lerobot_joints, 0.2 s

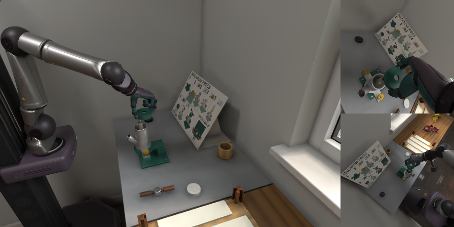R joints 8 7 -20 101 40 56 -74, 492 -100 263, 0 0 -100, 88 48 0, 64, tips 15 8 124, 24 87 125, 6 87 125, -10 42 56, -22 41 51. Torso joints 614. Base. Camera 403 -882 700, 22 84 -50, 96 -28 -5
{"j1.pos": 7.8, "j2.pos": 7.4, "j3.pos": -20.3, "j4.pos": 100.7, "j5.pos": 40.1, "j6.pos": 56.1, "j7.pos": -74.2, "grip.pos": 67, "thumb_x.pos": 15.3, "thumb_y.pos": 7.9, "thumb_z.pos": 124.4, "index_x.pos": 24.2, "index_y.pos": 86.8, "index_z.pos": 125.5, "middle_x.pos": 6.0, "middle_y.pos": 86.6, "middle_z.pos": 125.1, "ring_x.pos": -10.0, "ring_y.pos": 41.9, "ring_z.pos": 56.2, "little_x.pos": -21.6, "little_y.pos": 41.3, "little_z.pos": 51.1, "t1.pos": 613.5, "forward.pos": 0.0, "left.pos": 0.0, "turn_left.pos": 0.0}

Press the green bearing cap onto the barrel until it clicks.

{"j1.pos": 7.3, "j2.pos": 4.7, "j3.pos": -19.8, "j4.pos": 105.3, "j5.pos": 40.1, "j6.pos": 55.5, "j7.pos": -76.0, "grip.pos": 51, "thumb_x.pos": 17.4, "thumb_y.pos": 45.4, "thumb_z.pos": 116.4, "index_x.pos": 22.6, "index_y.pos": 68.1, "index_z.pos": 123.6, "middle_x.pos": 5.9, "middle_y.pos": 66.7, "middle_z.pos": 121.1, "ring_x.pos": -10.5, "ring_y.pos": 41.4, "ring_z.pos": 56.7, "little_x.pos": -21.0, "little_y.pos": 40.6, "little_z.pos": 51.8, "t1.pos": 613.5, "forward.pos": 0.0, "left.pos": 0.0, "turn_left.pos": 0.0}
